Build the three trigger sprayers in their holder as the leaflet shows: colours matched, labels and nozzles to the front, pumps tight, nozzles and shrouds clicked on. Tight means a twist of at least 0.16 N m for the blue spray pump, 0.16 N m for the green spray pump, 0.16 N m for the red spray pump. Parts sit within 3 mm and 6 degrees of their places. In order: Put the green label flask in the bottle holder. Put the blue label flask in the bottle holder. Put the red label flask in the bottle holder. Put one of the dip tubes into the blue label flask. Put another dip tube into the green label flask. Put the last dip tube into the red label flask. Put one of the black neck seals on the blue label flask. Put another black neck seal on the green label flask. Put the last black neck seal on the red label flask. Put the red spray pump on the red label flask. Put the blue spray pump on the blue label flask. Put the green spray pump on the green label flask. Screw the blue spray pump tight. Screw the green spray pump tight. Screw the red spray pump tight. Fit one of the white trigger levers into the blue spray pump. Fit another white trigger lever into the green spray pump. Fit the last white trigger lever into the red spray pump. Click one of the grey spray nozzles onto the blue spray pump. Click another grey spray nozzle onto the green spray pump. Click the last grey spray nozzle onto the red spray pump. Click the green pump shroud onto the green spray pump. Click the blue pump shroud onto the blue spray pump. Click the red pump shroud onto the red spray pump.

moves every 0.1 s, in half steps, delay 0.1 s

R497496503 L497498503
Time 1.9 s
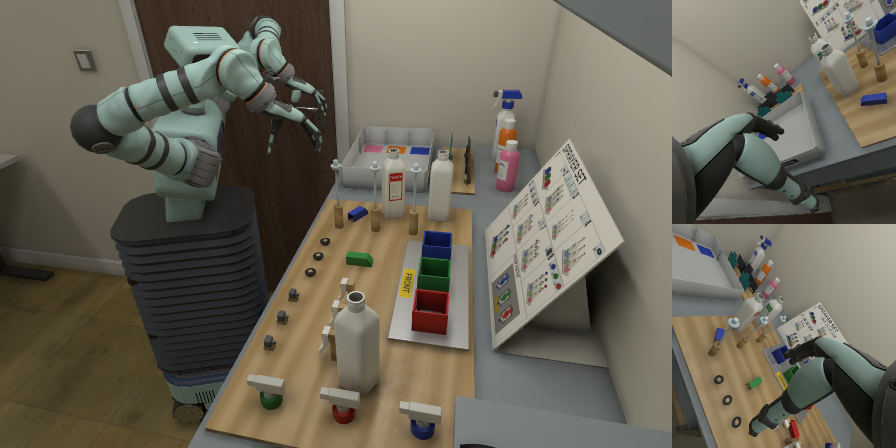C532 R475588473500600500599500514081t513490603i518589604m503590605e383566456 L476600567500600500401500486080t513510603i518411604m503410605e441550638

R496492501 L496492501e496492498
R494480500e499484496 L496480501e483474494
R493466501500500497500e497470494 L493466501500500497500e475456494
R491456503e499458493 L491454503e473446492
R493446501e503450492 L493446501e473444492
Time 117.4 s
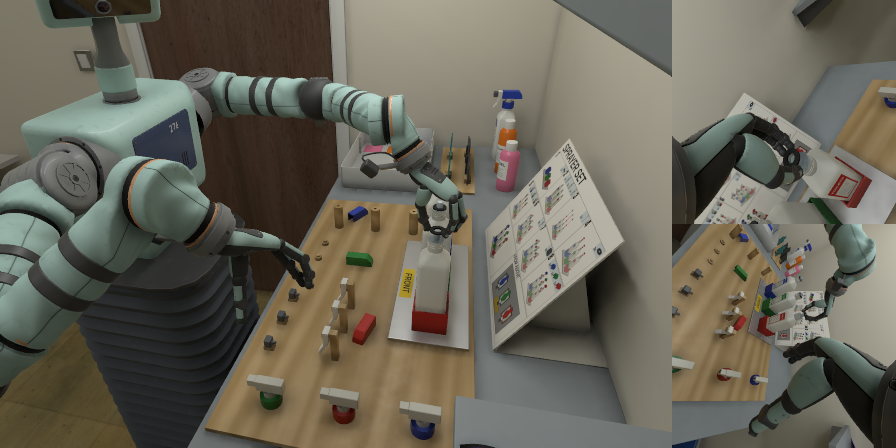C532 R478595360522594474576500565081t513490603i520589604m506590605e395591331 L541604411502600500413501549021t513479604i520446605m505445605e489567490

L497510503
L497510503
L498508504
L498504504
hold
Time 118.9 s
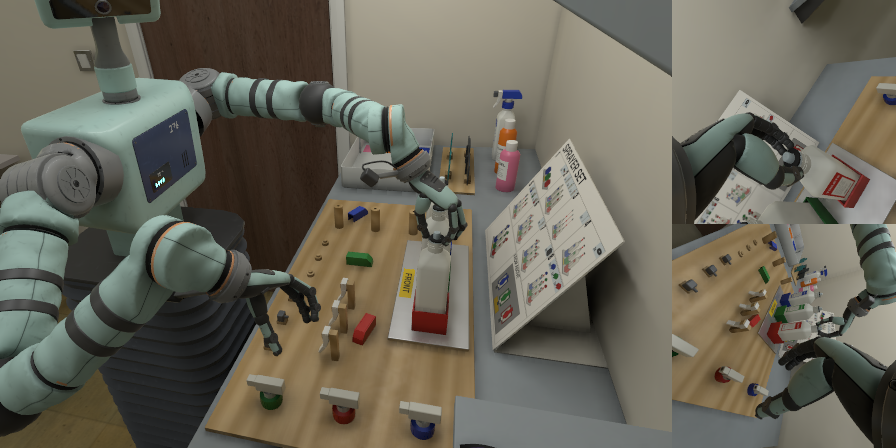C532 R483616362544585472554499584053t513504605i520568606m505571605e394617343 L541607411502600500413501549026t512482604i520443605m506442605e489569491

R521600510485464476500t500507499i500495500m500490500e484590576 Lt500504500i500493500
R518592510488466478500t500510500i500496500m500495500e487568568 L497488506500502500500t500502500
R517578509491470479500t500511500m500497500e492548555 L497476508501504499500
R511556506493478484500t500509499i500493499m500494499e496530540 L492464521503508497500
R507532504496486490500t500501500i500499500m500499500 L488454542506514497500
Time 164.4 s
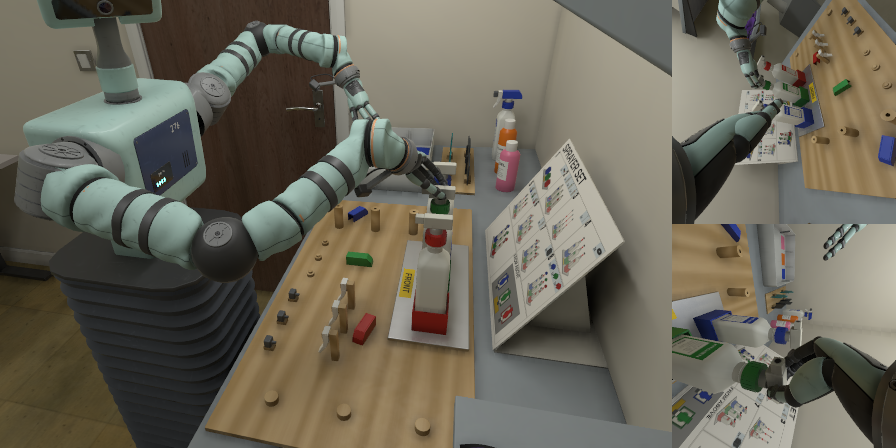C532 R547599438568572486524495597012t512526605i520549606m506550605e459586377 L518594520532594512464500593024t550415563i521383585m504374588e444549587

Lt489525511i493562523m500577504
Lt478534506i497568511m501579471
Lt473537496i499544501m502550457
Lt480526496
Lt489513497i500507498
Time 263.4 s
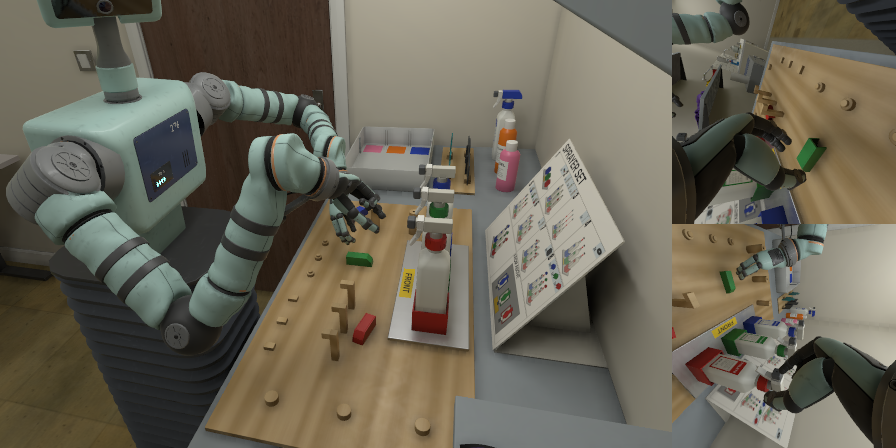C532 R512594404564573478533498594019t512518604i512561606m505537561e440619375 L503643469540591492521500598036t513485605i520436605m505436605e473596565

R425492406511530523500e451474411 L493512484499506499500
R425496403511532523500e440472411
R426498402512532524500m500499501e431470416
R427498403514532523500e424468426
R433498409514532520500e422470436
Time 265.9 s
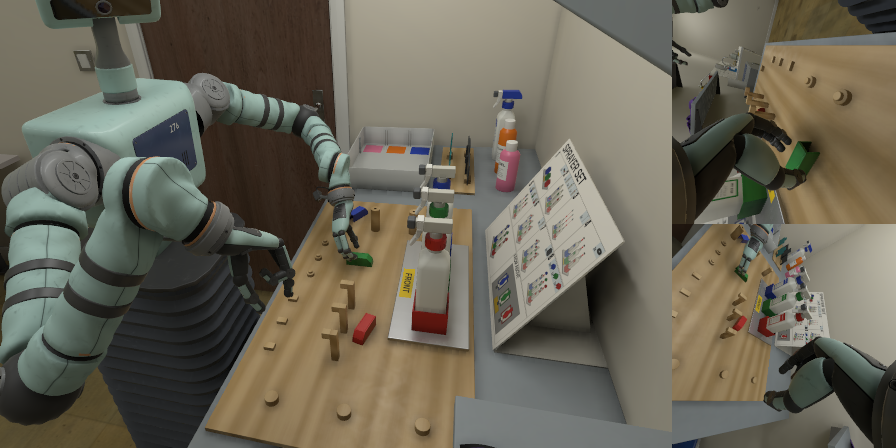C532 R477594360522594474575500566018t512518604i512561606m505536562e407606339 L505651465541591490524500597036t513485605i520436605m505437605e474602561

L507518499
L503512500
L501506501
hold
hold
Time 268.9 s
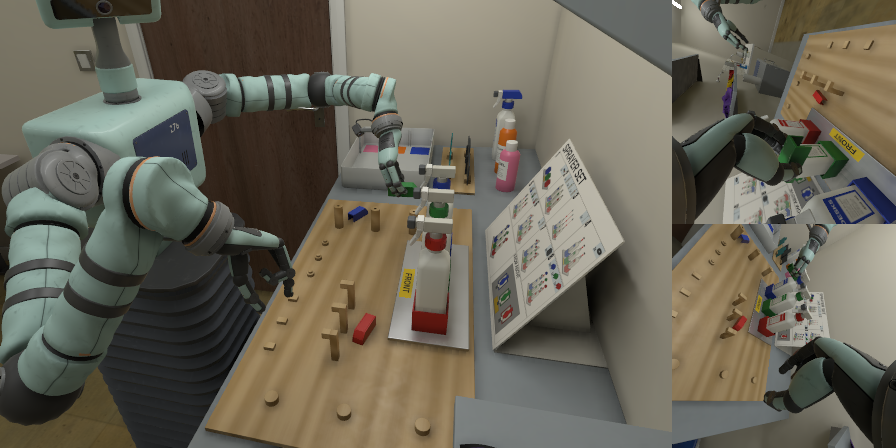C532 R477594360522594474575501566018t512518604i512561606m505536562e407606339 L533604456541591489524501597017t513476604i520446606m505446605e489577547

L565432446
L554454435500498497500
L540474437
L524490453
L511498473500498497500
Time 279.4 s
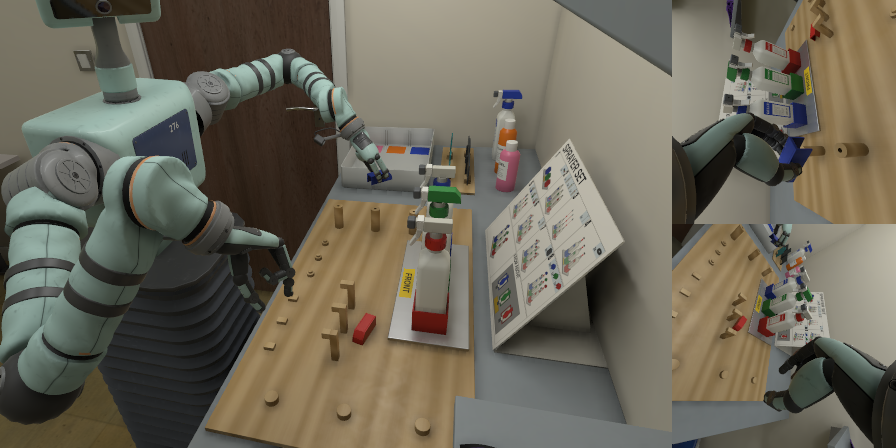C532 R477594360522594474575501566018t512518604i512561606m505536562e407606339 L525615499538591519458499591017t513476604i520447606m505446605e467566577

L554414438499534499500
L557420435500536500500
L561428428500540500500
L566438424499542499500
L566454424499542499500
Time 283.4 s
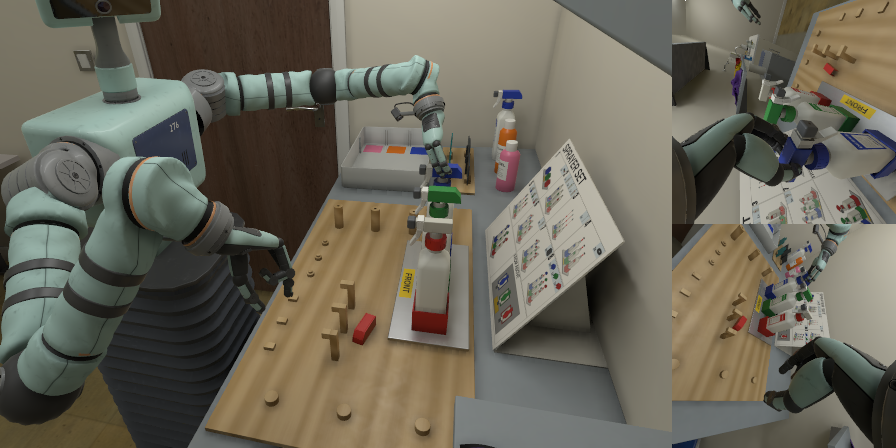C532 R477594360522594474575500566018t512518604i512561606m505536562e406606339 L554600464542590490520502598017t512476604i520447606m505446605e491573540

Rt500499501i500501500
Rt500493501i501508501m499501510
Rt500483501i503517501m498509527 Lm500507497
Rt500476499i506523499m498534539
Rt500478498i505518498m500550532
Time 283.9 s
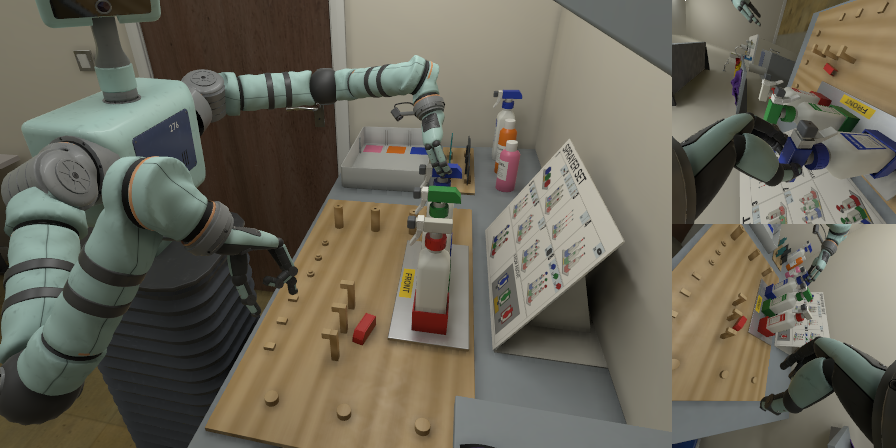C532 R477594360522594474575500566045t512503606i515577607m504545590e406606339 L554600464542590490520502598017t512476604i520447606m505446605e491573540

Ri505512497m501540515
Rm502524502
Rm501510499
hold
hold
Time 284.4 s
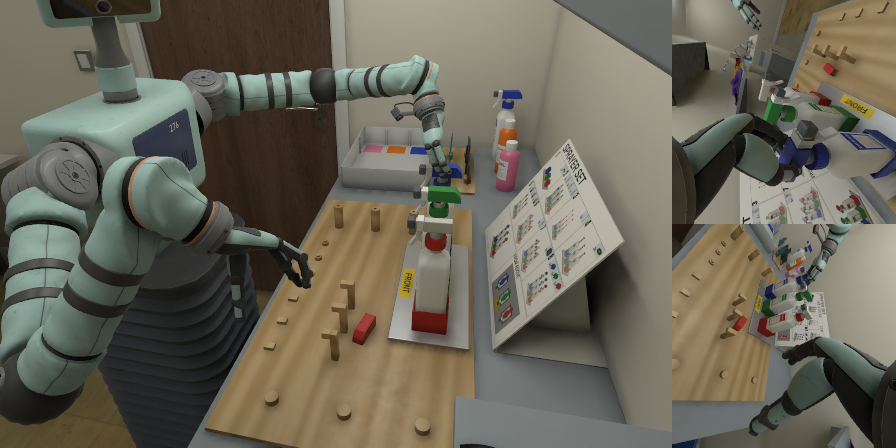C532 R477594360522594474575500566081t512490603i520586605m505589605e406606339 L554600464542590490520502598017t512476604i520447606m505446605e491573540

R501500507500508500500t500507501i500498500m501496500 Lt501490497i499506498m500504498
R504504516500518500500t500513501i500493500m500489500 Lt500497500i500502500m500501500
R509512533499530499500t500515501i500491500m500487501 Lt500501500i500499500m500499500
R516522554497542497500t500512500m500487500e524502508 Lt500501500i500498500m500499500
R524534574497546497500t500511500i500492499m500488500e544500514 Lt500501500i500498500m500498500
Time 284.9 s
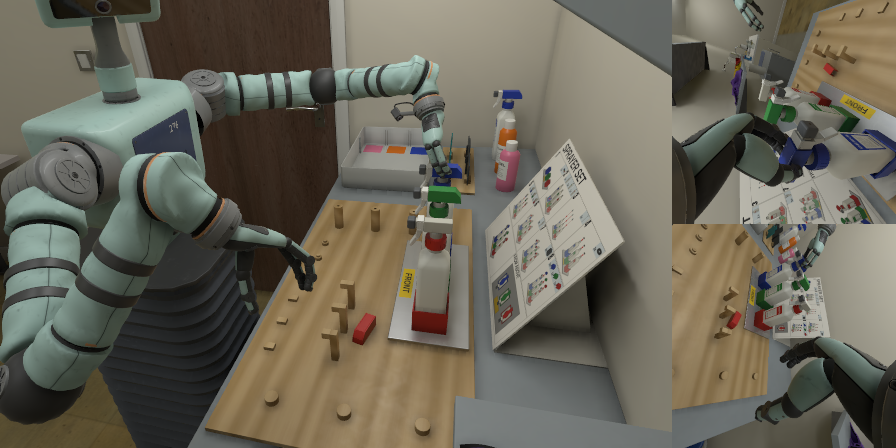C532 R479598367516593468588501547059t512505605i520576606m505576605e409606340 L554600464542590490520502598021t512479605i520446606m505445605e491573540

R532544589497546497500t500506500i500491500m500488500e562490519 Lt500502500i500497500m500497500
R536550593496544498500t500506500i500490500m500495500e578490530 Lt500506500i500493500m500494500
R537554594499540499500t500504500i500496500m500495500e588496546 L497494503t501507500i500492500m500493500
R539556593499538499500t500504500i500495500e586504559 L494488503t501504500
R539560590499536499500t500501500i500498500m500498500e585494563 L489480505
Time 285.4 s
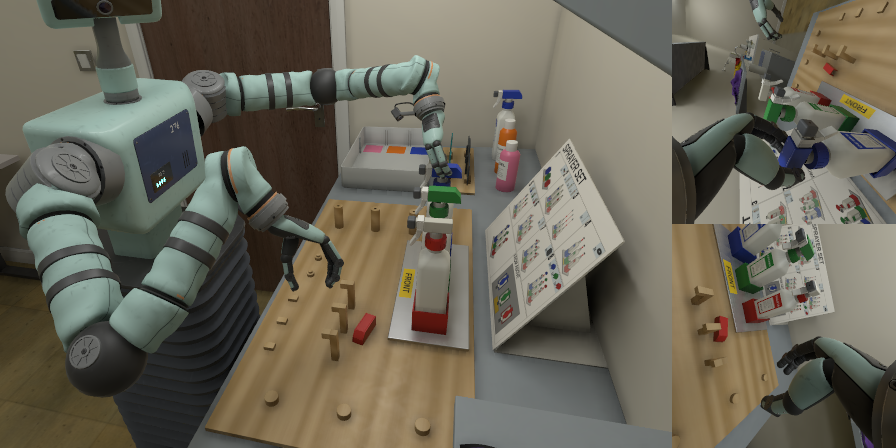C532 R488611389503592462599501511041t512513605i520566606m505565605e425603346 L555600464542590490520502598033t512484605i520438606m505438605e491573540

R542564585499536499500t501507499i500495499m500496499e582470557 L478466515500496500500
R543570577497536500500t500501500i500498500m500499500e580464561 L467456529500492503500
R548574565497538500500i501500500e570482574 L455450548500486503500
R551578551499540499500e552510583 L447454567501480504500
R549574537499538499500i500501500m500501500e535526580 L441466581501476504500
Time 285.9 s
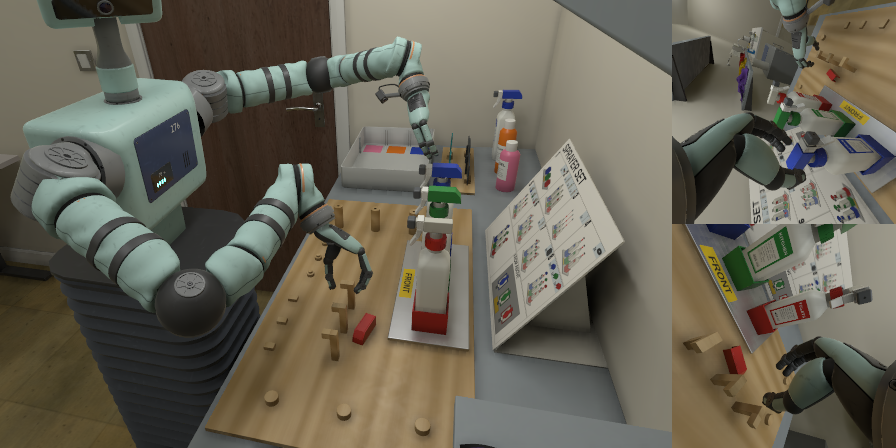C532 R501631409489591460597500475035t513516604i520563605m505563605e448598364 L547590473542591493512502599035t513485605i520436606m505437605e488567549

R542568521500534500500 L437482590500474506500
R530552508500526500500 L435500595501474507500
R518532499500516500500 L437512593501472507500
R506514494 L438520592501472507500
L441524592501472507500
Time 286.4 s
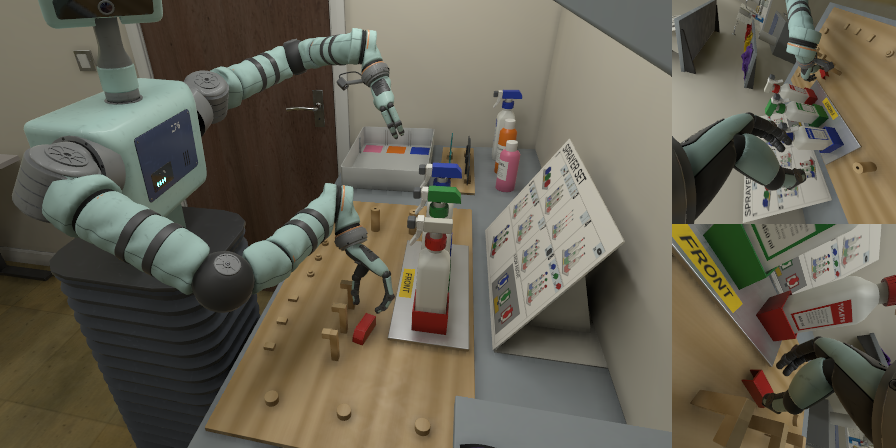C532 R511646413479590463587500451036t513515605i520564605m505564605e454603380 L530589498539592504486501599035t513485605i520436606m505437605e470560574

R497498497 L444522586501474507500
L450518575500476506500
L465512556500482506500
L478504535501488504500
L488500517
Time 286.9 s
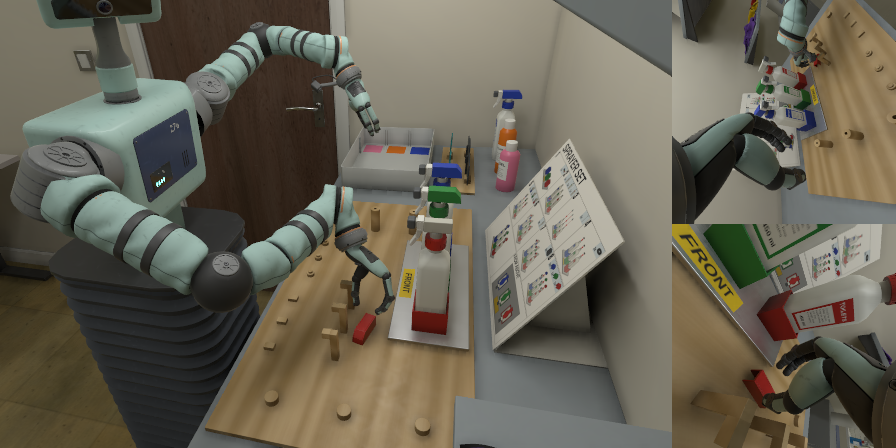C532 R511646413479591463588500452036t513515605i520564605m505564605e454603380 L518594518533594511466501594035t513485605i520436606m505437605e447550586

hold
hold
hold
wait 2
L496496496
R497498497
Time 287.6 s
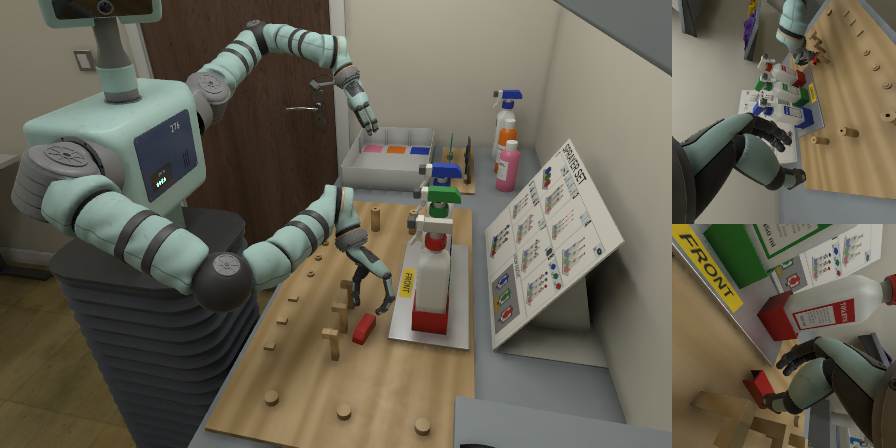C532 R511646413479591463588500452036t513515605i520564605m505564605e454603380 L517595520532594512464500593035t513485605i520436606m505437605e444548587

hold
hold
hold
R496500496
R494504494
R493510493
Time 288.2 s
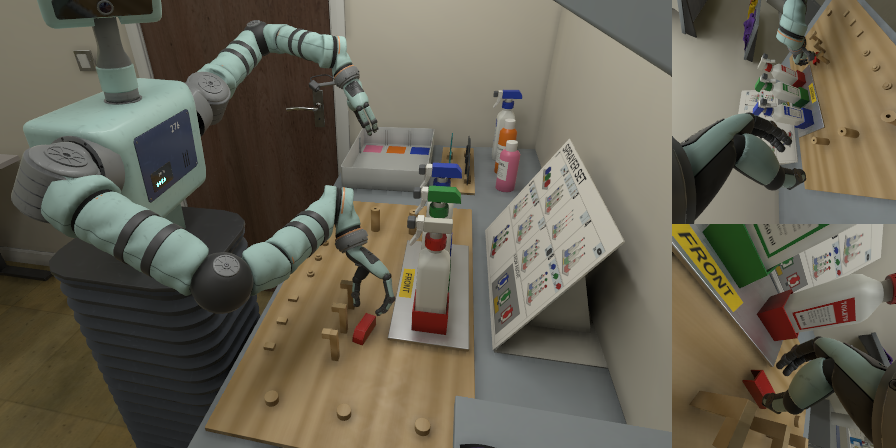C532 R511647412479591463588500452036t513515605i520564605m505564605e453603380 L517595520532594512464500593035t513485605i520436606m505437605e444548587

R493516490
R493520487
R492522486
R492522488
R493518490
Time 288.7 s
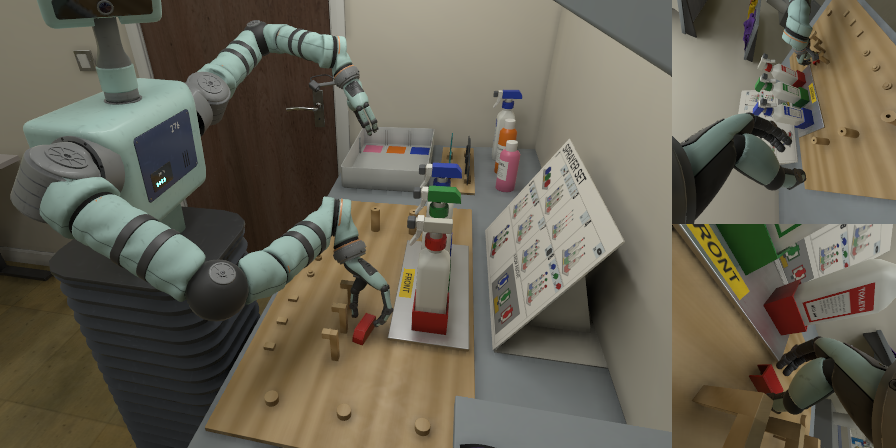C532 R509653409479590463588500452036t513515605i520564605m505564605e451606378 L517595519532594512464500593035t513485605i520436606m505437605e444548587

R493510493
R496504496
R497502497
hold
hold
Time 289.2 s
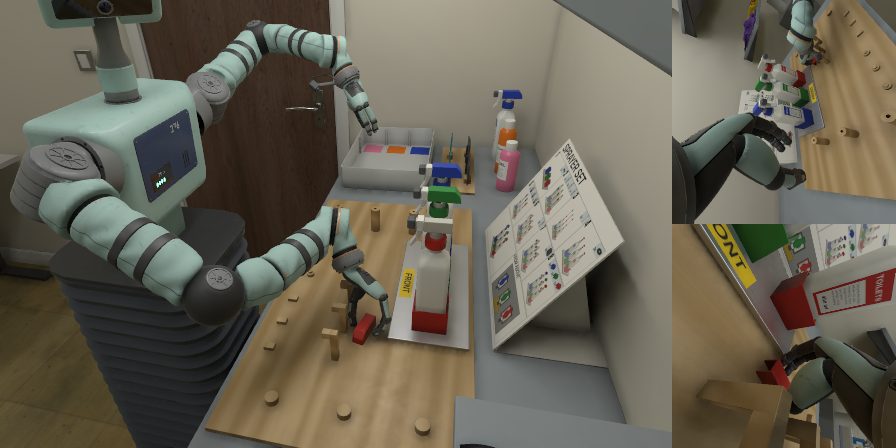C532 R509655408479591463588500452036t513515605i520564605m505564605e450607377 L517595520532594512464500593035t513485605i520436606m505437605e444548587

hold
Rt500505500i500495500m500495500
hold
Rt500505500i500495500m500495500
Rt500505500i500494500m500495500
Rt500504500i500494500m500495500
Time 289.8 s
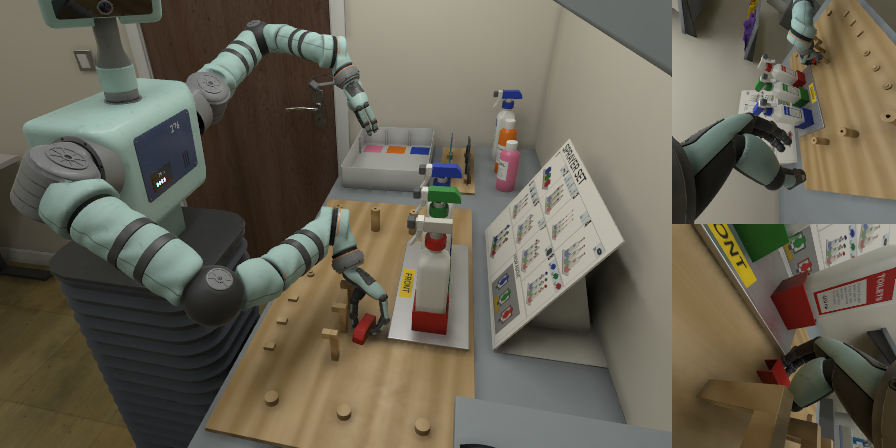C532 R509655408479591463588500452025t513521605i520558606m505558605e450607377 L517595520532594512464500593035t513485605i520436606m505437605e444548587

Rt500505500i500494500m500495500
Rt500500499i500494500m500495500
Rt500503499i500498499m500499499
Rt501509498i499496499m500498499
Rt502515496i499495498m500497498
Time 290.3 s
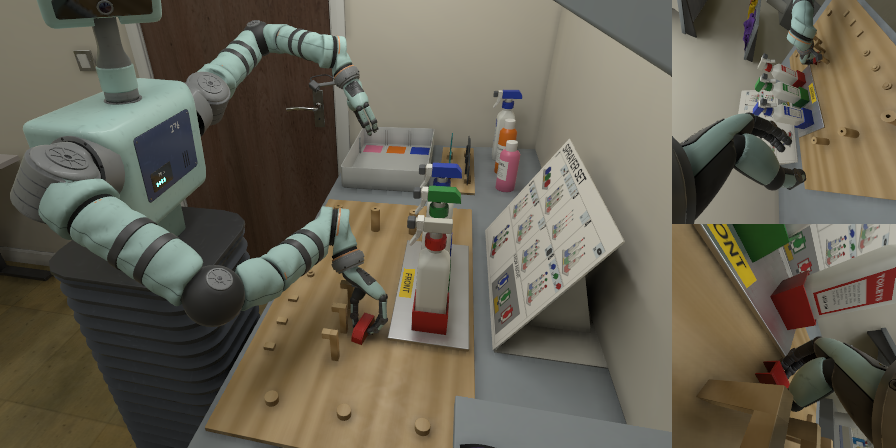C532 R509655408479591463588500452020t512521604i520553606m505554605e450607377 L517595520532594512464500593035t513485605i520436606m505437605e444548587

R496494498t502515496i499494498m500495498
R497488500t501514496i499492497m500494497
R500476497499496499500
R503462492499490499500
R507442485500480500500m499494498
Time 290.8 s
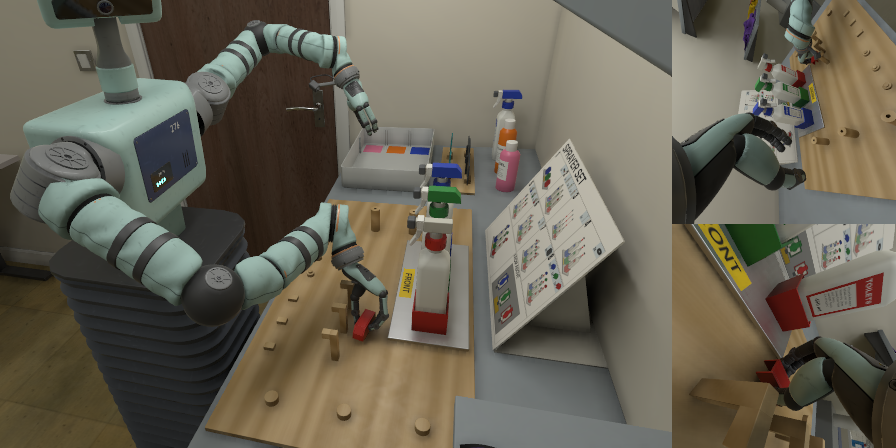C532 R509652408481590462589500454018t513523604i520553605m506554605e450606376 L517595520532594512464500593035t513485605i520436606m505437605e444548587

R512422478501468501500
R515406472501460501500
R518394472500454500500
R519390474500450500500
R520388478500446500500
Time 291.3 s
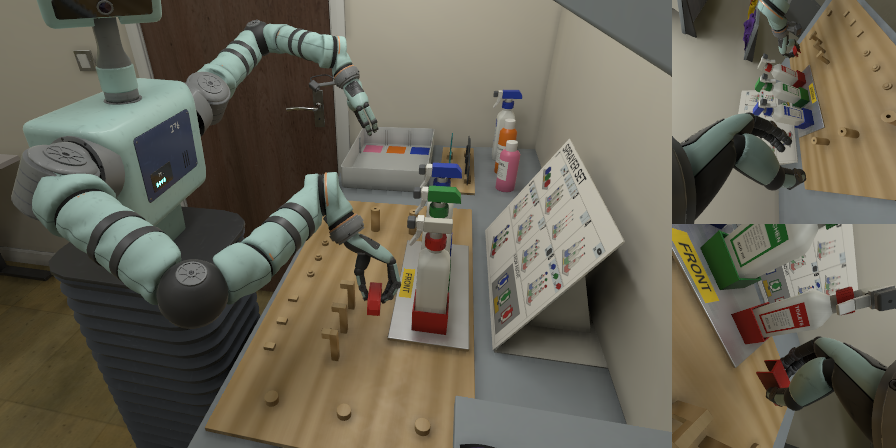C532 R514628401495591458599500488018t512523604i520553605m505554605e449594364 L517594519532594512464500593035t513485605i520436606m505437605e444548587

R522394482500444500500
R523404486500442500500
R526418492500438500500
R527432499501436501500
R528444506501436501500
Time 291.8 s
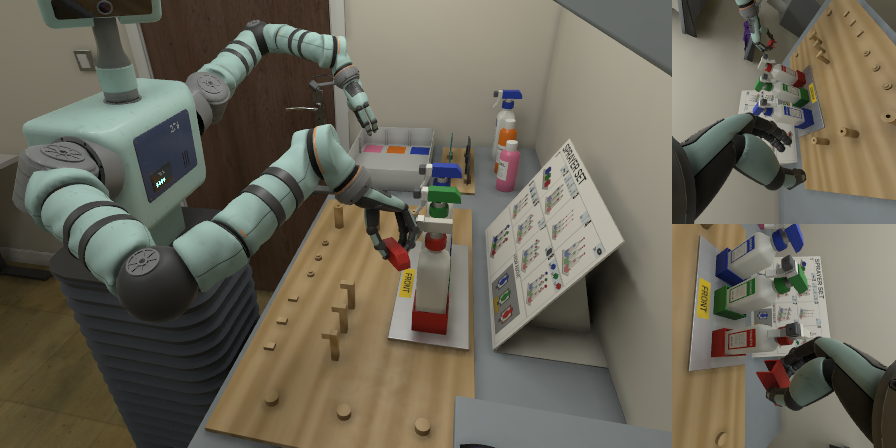C532 R522603398518590461590501543018t512523604i520553605m505554605e445581353 L517594519532594512464500593035t513485605i520436606m505437605e444548587

R528454512500438500500
R531460518500436500500
R536466526500436500500
R542474532500440500500
R547484532499446499500
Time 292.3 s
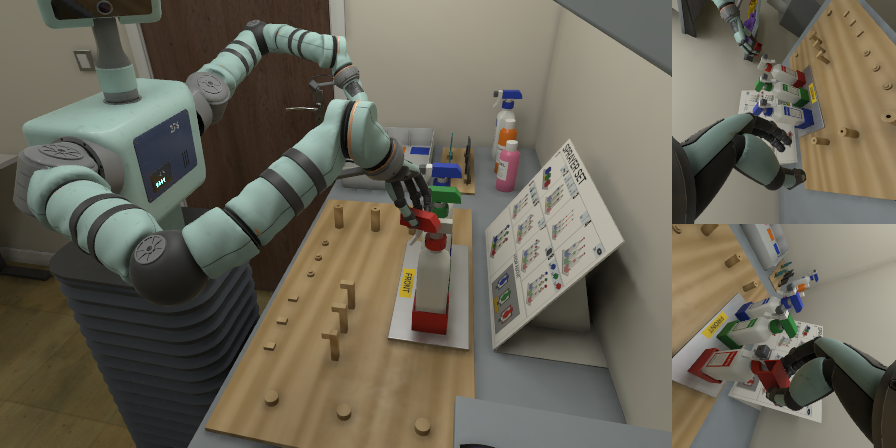C532 R532592404536591478550501587018t512523604i520553605m505554605e448578357 L517594519532594512464500593035t513485605i520436606m505437605e444548587

R542492529500456497500
R531498523500470497500
R518498513500482497500
hold
hold
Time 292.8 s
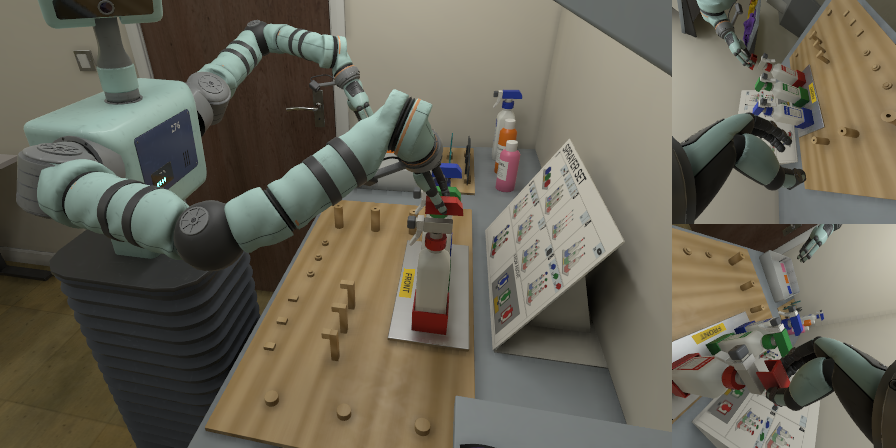C532 R542591411541591491520501598018t512523604i520553605m505554605e457576370 L517595520532594512464500593035t513485605i520436606m505437605e444548587

hold
hold
hold
hold
hold
hold
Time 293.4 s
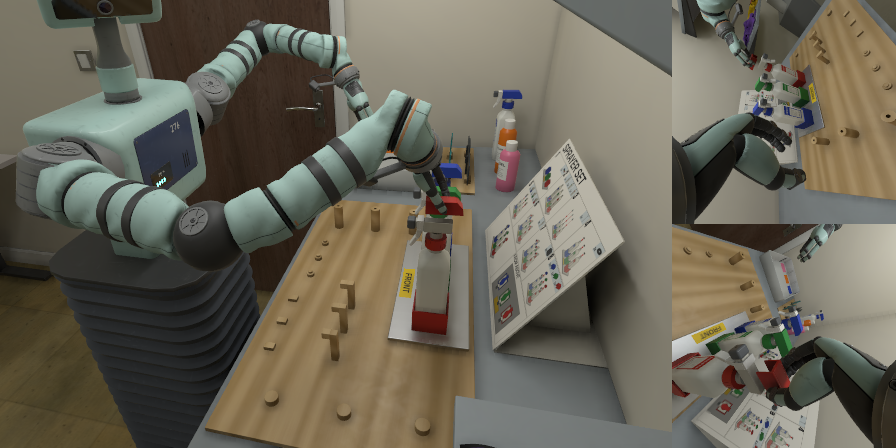C532 R542591411542590491521501598018t512523604i520553605m505554605e457576370 L517595520532594512464500593035t513485605i520436606m505437605e444548587

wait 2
R499500499500502500500
R499502499500504500500
R496506498501506501500
R496512498503508500500
R496514498
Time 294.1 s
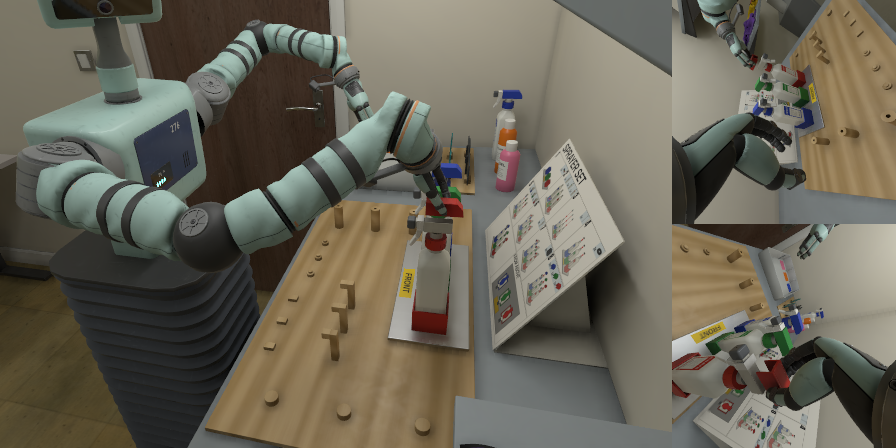C532 R542592411541591490523501597018t512523604i520553605m505554605e457576370 L517595520532594512464500593035t513485605i520436606m505437605e444548587

R496512498500502500500
R496512498
R496514498
R496514498
R494514500
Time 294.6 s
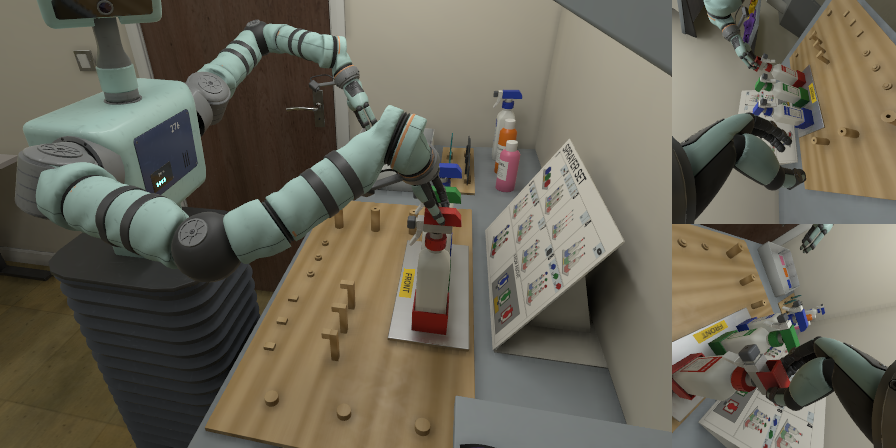C532 R542596411541591489526500597018t512523604i520553605m505554605e456579369 L517595519532594512464500593035t513485605i520436606m505437605e444548587

R496514498
R497512497
R496508498
R496504498
hold
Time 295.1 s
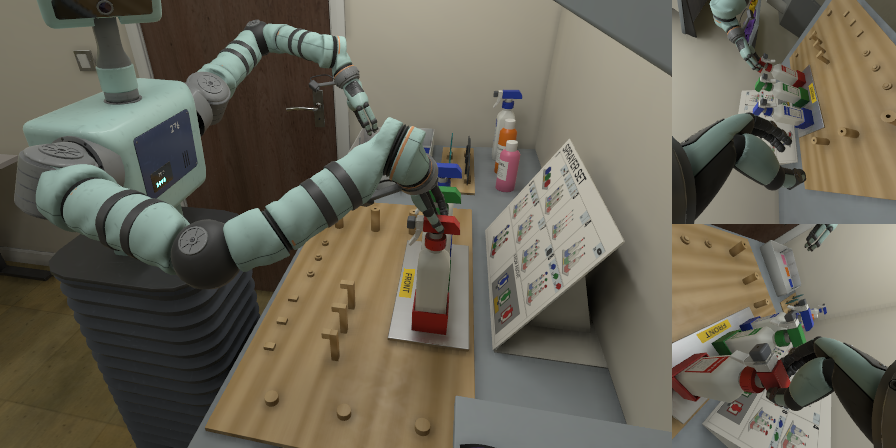C532 R541600411541591489526500597018t512523604i520553605m505554605e455582368 L517594520532594512464500593035t513485605i520436606m505437605e444548587

R499500499
R499498499
R497496497
hold
hold
